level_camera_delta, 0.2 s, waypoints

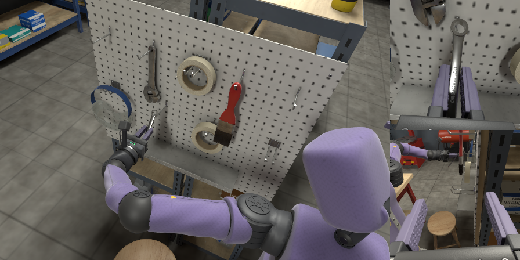R 541 443 477, -97 7 24, 24 -4 97, 68. L -82 641 624, 39 1 92, 92 -1 -39, 12. Camera 824, 8 70 71, 99 -11 0

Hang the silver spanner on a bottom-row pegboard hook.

R500500500500500500500 L501508503500501501488
